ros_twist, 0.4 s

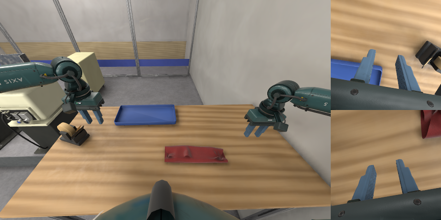R 430 -382 117, -1 0 -100, 3 100 0, 36. L 460 270 184, 0 -1 -100, 5 100 -1, 36. Base. Camera 114 -2 528, 76 -2 -65, -3 -100 0

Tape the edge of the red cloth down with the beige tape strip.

right_twist: {linear: {x: 0.000, y: 0.000, z: 0.000}, angular: {x: 0.00, y: 0.00, z: 0.00}}
right_gripper: {position: 0.036}
left_twist: {linear: {x: 0.070, y: 0.225, z: 0.011}, angular: {x: 0.01, y: 0.00, z: -0.02}}
left_gripper: {position: 0.036}
cmd_vel: {linear: {x: 0.000, y: 0.000}, angular: {z: 0.000}}
